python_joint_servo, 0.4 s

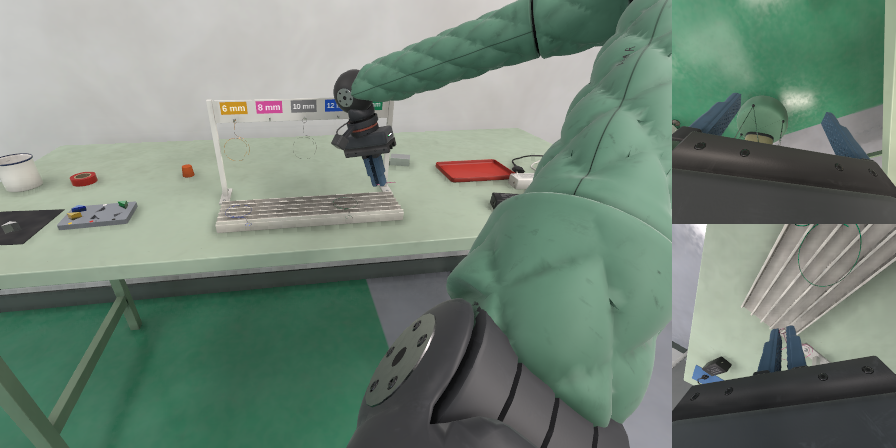R joints 29 126 -47 112 108 -85 88, 360 -806 71, -29 -10 -95, 96 -5 -29, 9. L joints 104 23 -85 103 105 -97 82, 677 -73 162, 0 0 -100, 0 -100 0, 110. Torso joints 464. Camera 100 -85 406, 39 -76 -52, -89 -46 0
right.servo_j([0.507, 2.197, -0.823, 1.951, 1.884, -1.476, 1.535])
right.gripper.move(0.009)
left.servo_j([1.820, 0.395, -1.482, 1.801, 1.835, -1.692, 1.433])
left.gripper.move(0.110)
torso.move(0.464)

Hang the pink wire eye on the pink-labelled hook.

right.servo_j([0.562, 2.183, -0.710, 2.003, 1.839, -1.527, 1.152])
right.gripper.move(0.007)
left.servo_j([1.821, 0.394, -1.482, 1.801, 1.835, -1.693, 1.433])
